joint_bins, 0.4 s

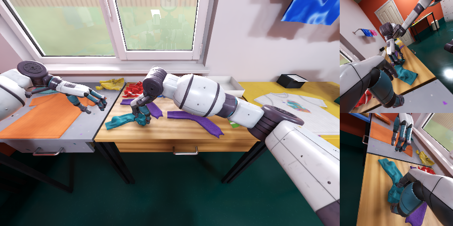R joints 106 22 -72 104 63 -76 21, 696 139 789, -7 -10 -99, 55 83 -12, 33, tips 21 33 153, 30 85 155, 6 86 155. L joints 95 68 -53 87 127 -78 -72, 721 395 841, 3 -25 -97, -9 96 -26, 60, tips 21 -18 154, 29 -98 155, 6 -99 155. Torso joints 267. Base. Head 0 42. Camera 265 0 1222, 74 0 -67, 0 -100 0

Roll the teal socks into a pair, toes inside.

127 129 129 130 126 131 128 70 128 127 129 128 129 128 128 128 127 128 128 128 128 128 128 128 130 128 128 128 128 128 128 128 128 128 128 128 128 128 128 128
